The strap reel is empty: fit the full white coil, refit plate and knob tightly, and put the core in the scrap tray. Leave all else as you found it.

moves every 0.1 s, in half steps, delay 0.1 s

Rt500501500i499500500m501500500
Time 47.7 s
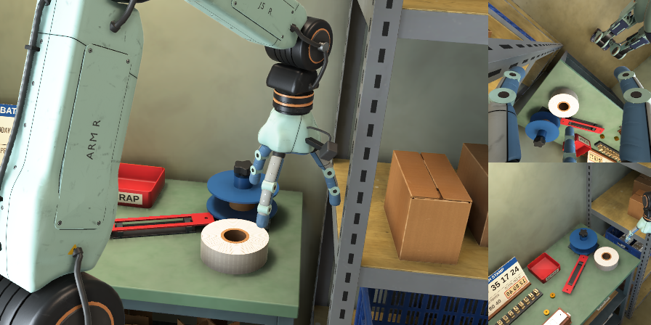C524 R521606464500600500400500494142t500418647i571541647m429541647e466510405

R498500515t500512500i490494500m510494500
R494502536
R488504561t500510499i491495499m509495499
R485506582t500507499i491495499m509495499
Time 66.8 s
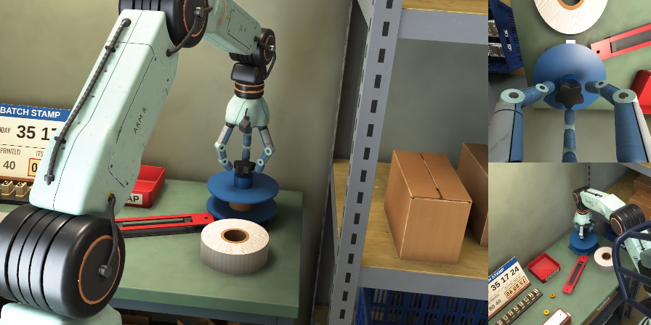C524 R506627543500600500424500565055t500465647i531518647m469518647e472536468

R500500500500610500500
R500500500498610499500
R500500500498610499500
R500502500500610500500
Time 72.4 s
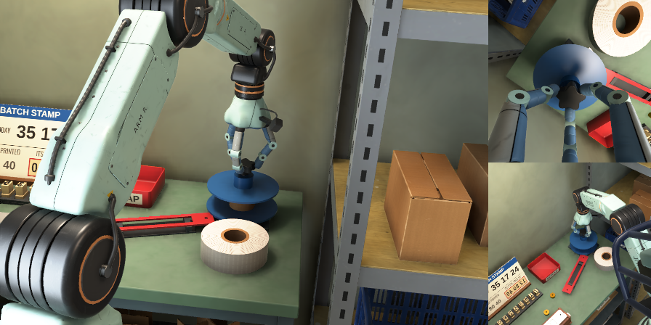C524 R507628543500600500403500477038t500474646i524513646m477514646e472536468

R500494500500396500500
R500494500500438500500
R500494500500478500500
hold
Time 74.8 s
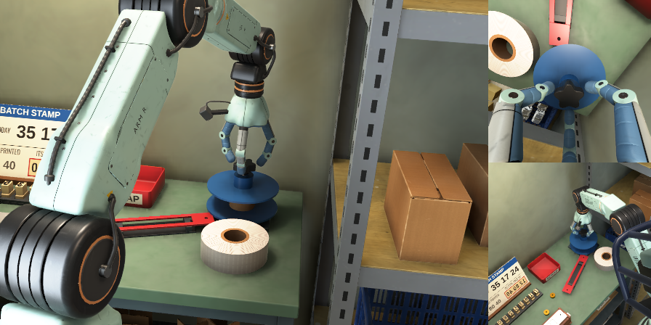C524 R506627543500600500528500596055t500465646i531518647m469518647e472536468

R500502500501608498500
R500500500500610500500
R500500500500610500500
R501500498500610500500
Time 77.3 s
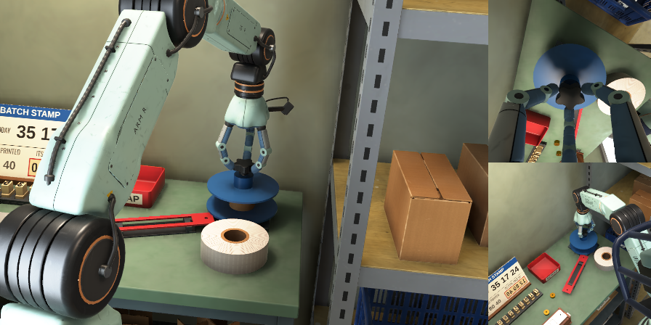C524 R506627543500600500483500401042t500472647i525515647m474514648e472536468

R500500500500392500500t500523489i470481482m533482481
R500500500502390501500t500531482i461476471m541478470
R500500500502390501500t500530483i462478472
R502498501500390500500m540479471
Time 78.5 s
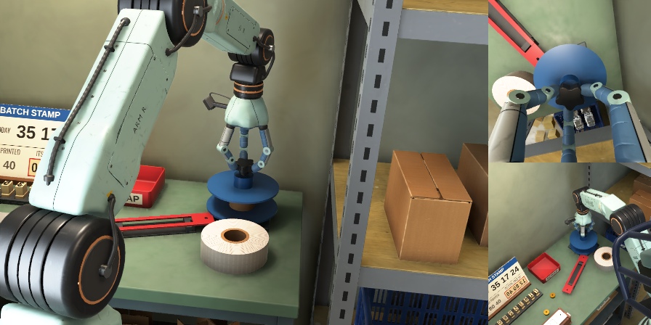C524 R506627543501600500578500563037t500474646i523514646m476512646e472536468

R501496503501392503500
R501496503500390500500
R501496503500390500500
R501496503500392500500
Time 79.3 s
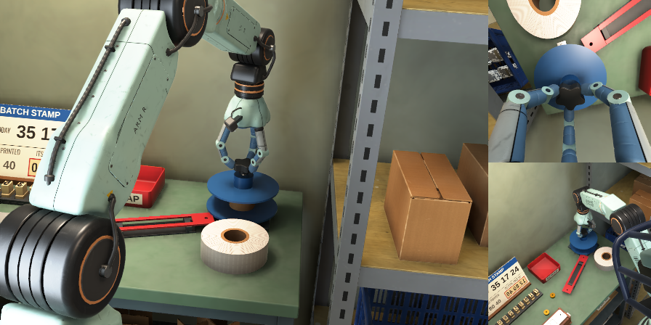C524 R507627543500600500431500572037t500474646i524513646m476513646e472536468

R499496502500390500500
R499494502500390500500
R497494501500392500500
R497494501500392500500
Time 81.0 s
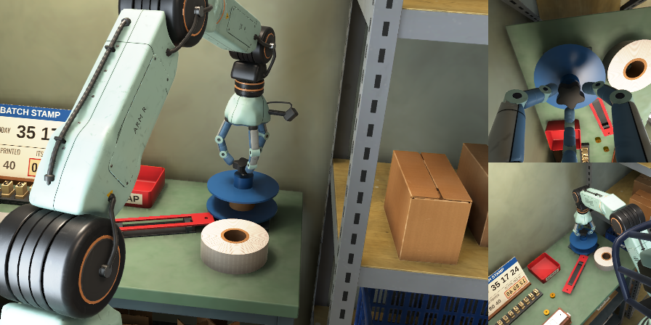C524 R507626543500600500427500432047t500469646i528516647m473516647e472536468

R500502500500608500500
R500500500500608500500
R498500499500606500500
R500500500500606500500t500500501
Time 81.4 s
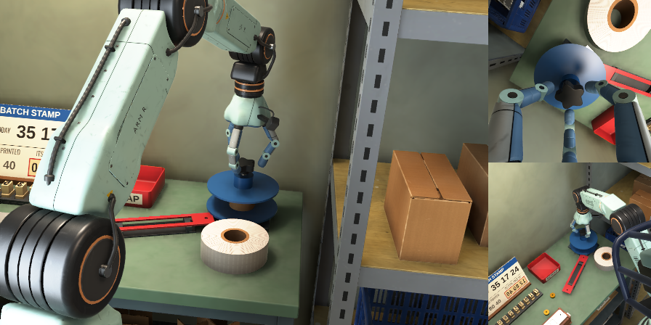C524 R506627543500600500400500506055t500464646i531518647m469518647e472536468

R500502500500606500500
R500502500500606500500
R500500500500608500500
R500500500500606500500
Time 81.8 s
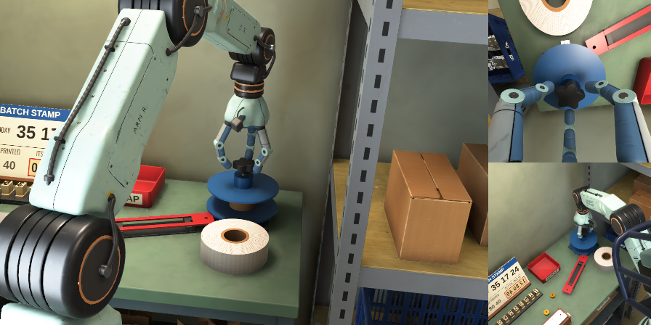C524 R506627543500600500435500576056t500464647i531518647m469518647e472536468

R500500500498608499500
R500500500498606499500
R500502500500600500500
R500502500502562501500
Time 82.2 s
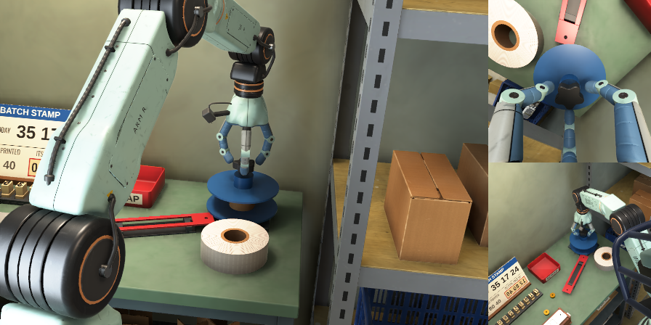C524 R506627543501600500511500599056t500464647i531518647m469518647e472536468

R500500500500522500500
hold
hold
Rt500506500i495497500m505497500
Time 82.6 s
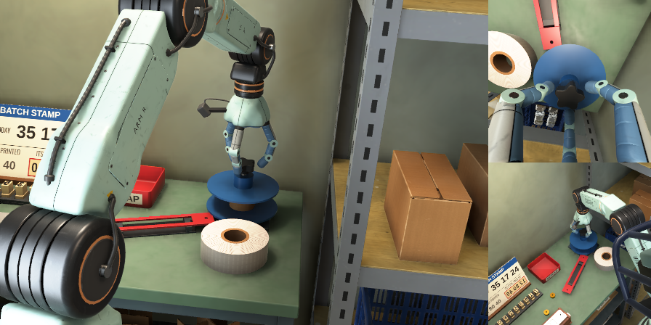C524 R506627543500600500538500592056t500464647i531518647m469518647e472536468

R500500500500498500500
R500500500500496500500t500506500m505497500
R500500500500496500500t500506500i495497500m505497500
R502500501500494500500t500501500i495497500m505497500
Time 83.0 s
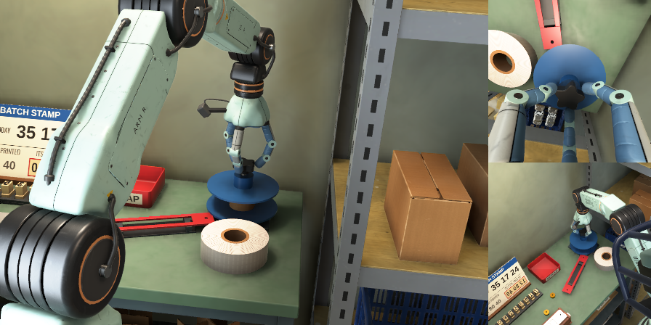C524 R506627543500600500536500593044t500470647i526515647m474515647e472536468

R502500501500484500500t500500499i495497500m501500500
R500500500502448501500t500509497i492495497m509495497
R500500500502412501500t500523491i478487488m524487488
R500500500500396500500t500528488i472483483m530484482
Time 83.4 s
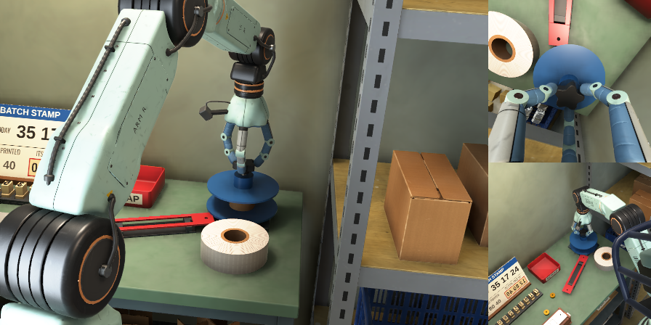C524 R506627543500600500508500600040t500471647i523514647m475513647e472536468

R502498501500396500500t500529486i469481479m533482479
R502498501500394500500t500531484i466479476m535481476
R500498500500394500500t500534481i463477472m538479472
R499496502500394500500
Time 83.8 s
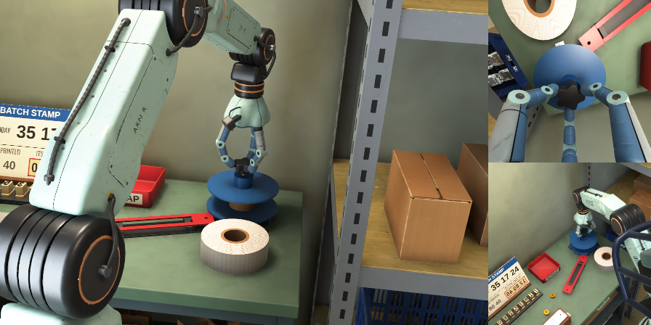C524 R506627543500600500434500575038t500473646i523514646m477513646e472536468

R499496502500394500500t500533482i464476472
R499496502500392500500
R499496502502394501500
R500496500502394501500
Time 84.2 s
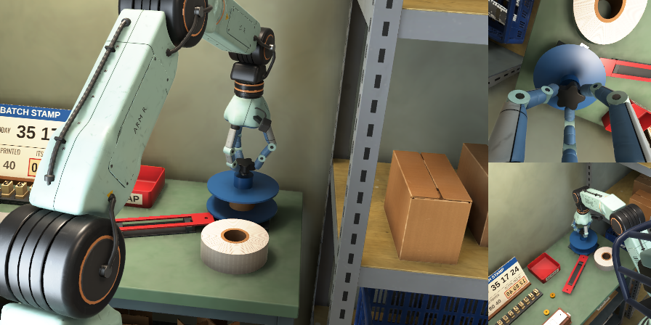C524 R506627543500600500400500505037t500473646i523514646m477513646e472536468

R500496500500394500500
R500498500500394500500
R500500500500400500500
R500500500500438500500
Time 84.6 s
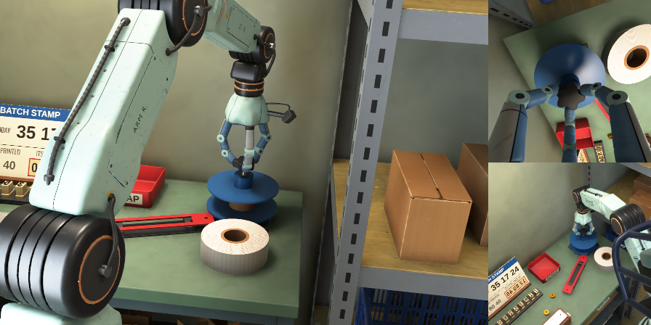C524 R506626543500600500427500431037t500473646i523514646m477513646e472536468

hold
R500500500500498500500
hold
R500496500
R500480500500502500500
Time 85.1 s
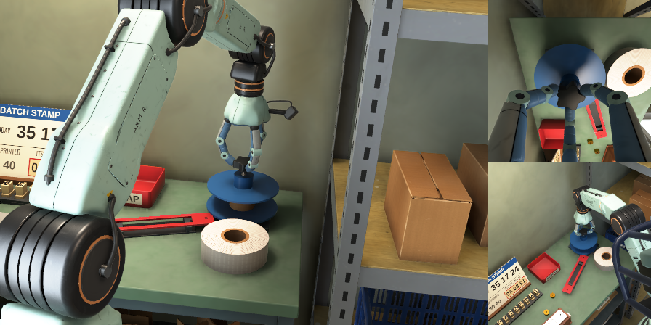C524 R506626543500600500441500420037t500473646i523514646m477513646e472536468

R496462502500504500500i464475471m536478473
R481462512500512500500
R463480526500520500500
R443510540500528500500
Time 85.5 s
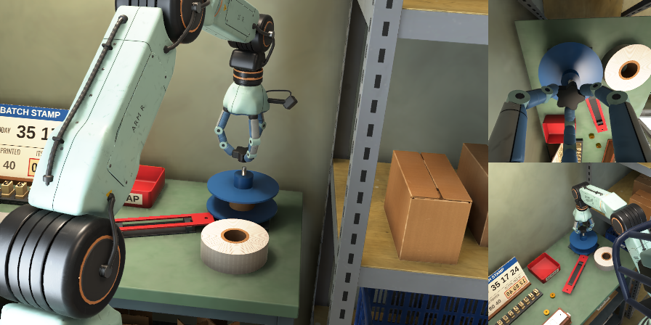C524 R505620544500600500437500422037t500473646i523514646m477513646e471534467

R428538552500534500500
R423556553500538500500
R429566548500538500500
R440578541500538500500
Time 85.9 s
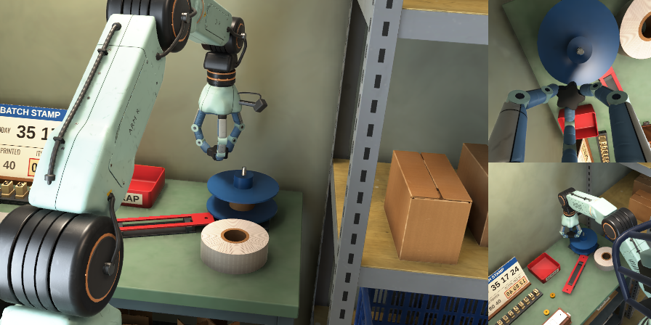C524 R490627554500600500420500440037t500473646i523514646m477513646e466540474

R451590533500536500500
R470590522502530501500
R487582511502522501500
R496560502502512501500
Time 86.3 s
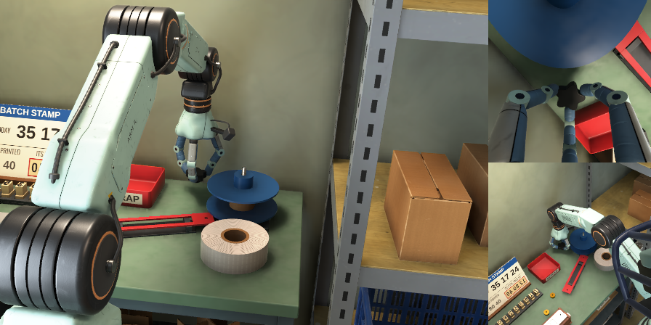C524 R479645561500600499407500463037t500473646i523514646m477513646e462551482

R500536500
R501518498
hold
hold
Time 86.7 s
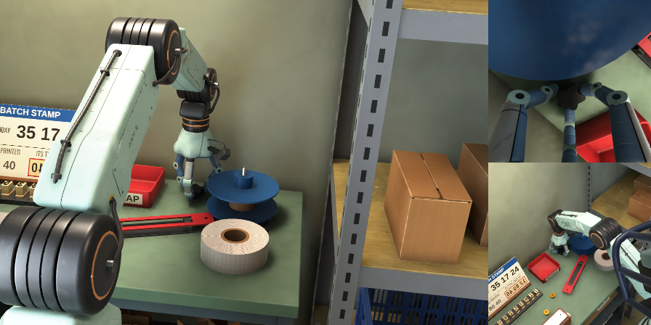C524 R479654562500600500405500469037t500473646i523514646m477513646e463555484

R500504500500502500500t500518493i480485489m521488490
Rt500499500i499500500m501500500
Rt500498500i501501500m498501500
R500500500t500496500i503502500m497501500
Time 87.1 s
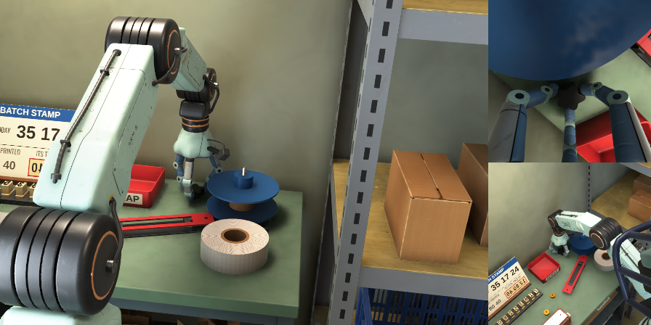C524 R479654562500600501405500470039t500472646i524514647m477514646e462555484

R500480500t500491500i508505500m491505500
R503454499500498500500t500490500i509505500m490505500
R511426493t500494500i506503500m494504500
R522410483t500499500i502501500m498501500
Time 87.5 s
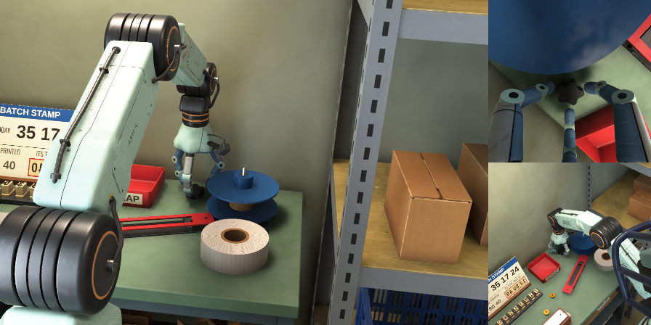C524 R479649562500600500405500469057t500463647i531518647m469518646e462553483

R542412470
R560426459
R571440452
R575454447
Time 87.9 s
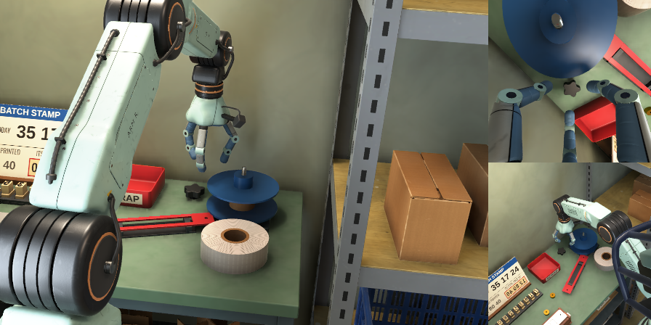C524 R488631556500600501405500469061t500462647i533519647m467519646e465542475

R575472447
R565494455
R543526472
R521550485
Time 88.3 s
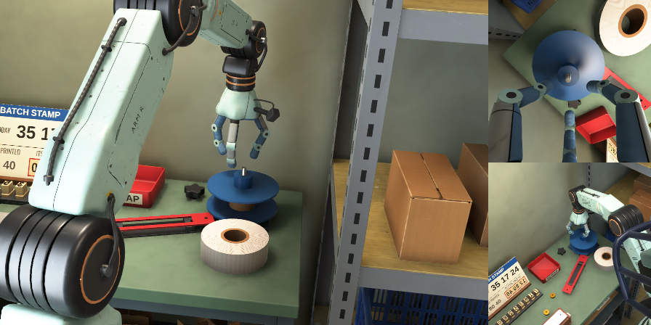C524 R504625545500600501405500469060t500462647i533519647m467519646e471536468

R508554495
R503540499
R500522500
hold
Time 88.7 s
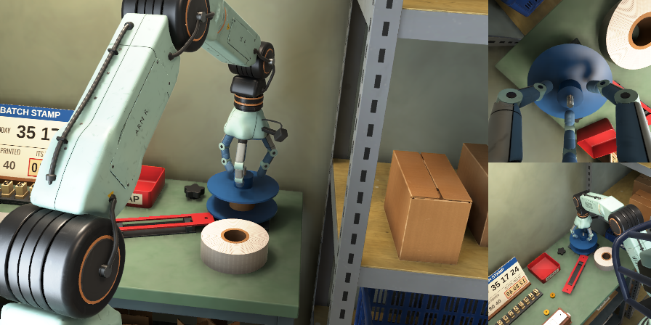C524 R507635543500600500405500469060t500462647i533519647m467519646e473538470

hold
hold
Rt500505500i496497500m504498500
hold
Rt500505500i496497500m504498500
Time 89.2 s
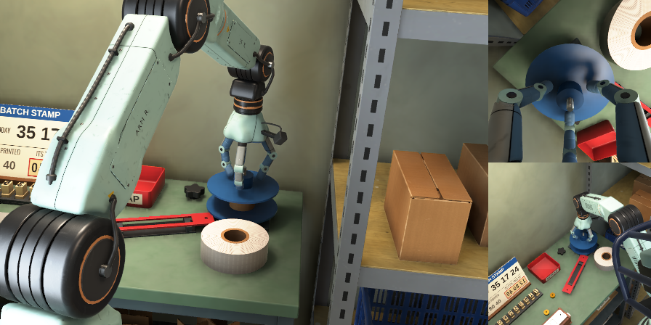C524 R506636543500600500405500469058t500463647i532519647m468519646e473538470

Rt500505500i496498500m504498500
Rt500505500i496498500m504498500
Rt500505500i496498500m504498500
Rt500505500i496498500m504498500
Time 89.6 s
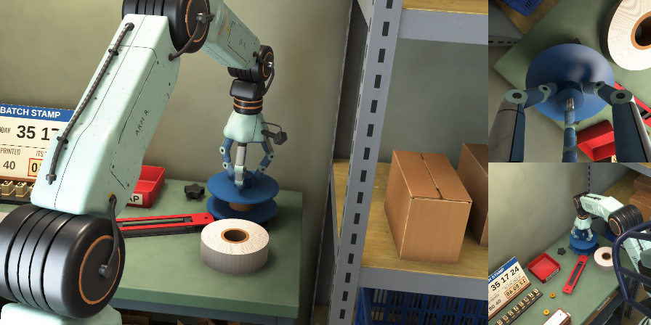C524 R506636543500600500405500469046t500470647i527516647m473516646e473538470

Rt500505500i496498500m504498500
Rt500505500i496497500m504497500
Rt500499500i500500499m504497500
Rt500507497i491495496m507495497
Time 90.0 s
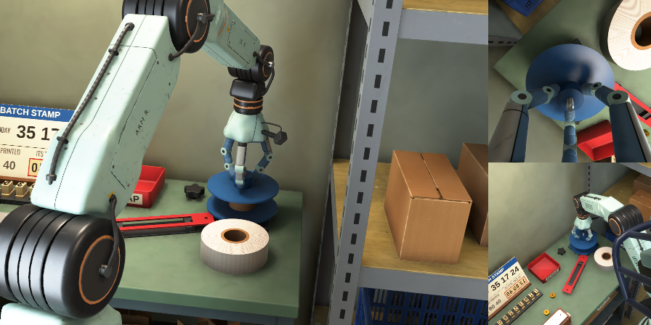C524 R506635543500600500405500469038t500474647i524514647m477513647e473538470

Rt500520491i476486487m522487488
Rt500525488i470483483m528484483
Ri472483483
R500486500i473483484
R500464500
R498440499
